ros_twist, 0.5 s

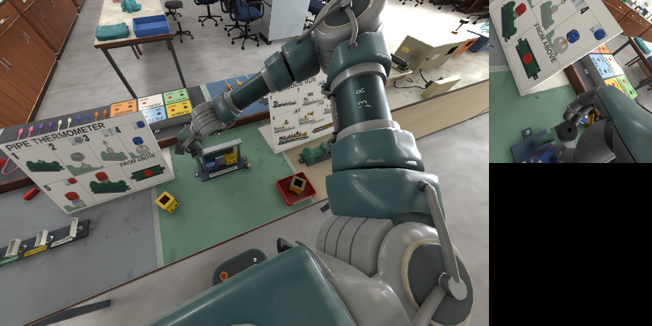R 526 -10 167, 0 -1 -100, 82 57 0, 35, tips 15 21 124, 24 72 125, 7 72 125, -10 40 66, -21 39 59. Base. Head -24 57. Camera 117 -33 657, 49 -22 -84, -41 -91 0

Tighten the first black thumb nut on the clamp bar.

twist: {linear: {x: 0.001, y: 0.002, z: 0.003}, angular: {x: 0.00, y: 0.00, z: 0.44}}
gripper: {position: 0.036}
thumb: {thumb_x: 0.000, thumb_y: 0.000, thumb_z: 0.000}
index: {index_x: 0.000, index_y: 0.000, index_z: 0.000}
middle: {middle_x: 0.000, middle_y: 0.000, middle_z: 0.000}
ring: {ring_x: 0.000, ring_y: 0.000, ring_z: 0.000}
little: {little_x: 0.000, little_y: 0.000, little_z: 0.000}
cmd_vel: {linear: {x: 0.000, y: 0.000}, angular: {z: 0.000}}
head: {pan: 0.00, tilt: 0.00}
